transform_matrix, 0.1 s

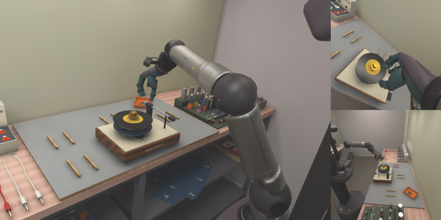R 612 41 270, 1 0 -100, 100 3 1, 42, tips 15 18 124, 23 75 125, 7 75 125, -10 40 66, -22 39 59. Base. Camera -115 644 637, 65 -64 -41, -66 -74 11
matrix: -0.031 1.000 0.006 0.612 1.000 0.031 0.000 0.041 0.000 0.006 -1.000 0.270; gripper: 0.042; thumb: 0.015 0.018 0.124; index: 0.023 0.075 0.125; middle: 0.007 0.075 0.125; ring: -0.010 0.040 0.066; little: -0.022 0.039 0.059
base: 0.000 0.000 0.000

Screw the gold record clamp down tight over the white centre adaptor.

matrix: 0.001 1.000 0.004 0.602 1.000 -0.001 -0.002 0.039 -0.002 0.004 -1.000 0.280; little: -0.021 0.039 0.060
